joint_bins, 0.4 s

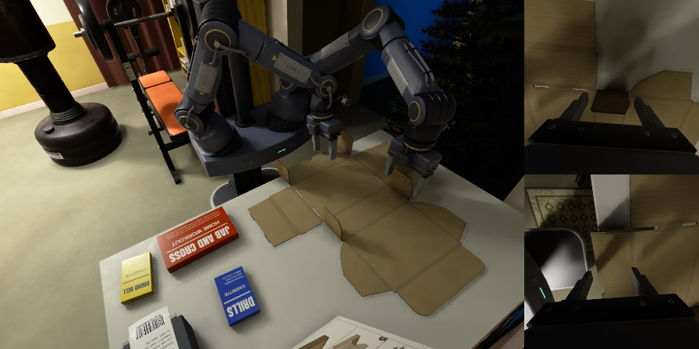R joints -45 47 12 99 -37 52 -12, 349 131 29, 17 1 -98, 98 5 17, 70. L joints 11 47 26 68 -40 75 -66, 586 218 51, 0 0 -100, 100 5 0, 84. Torso joints 361. Base. Camera 905 -318 611, -67 26 -69, 44 89 -9

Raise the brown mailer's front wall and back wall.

129 134 125 129 124 120 129 163 131 136 124 136 124 112 131 195 128 128 128 128
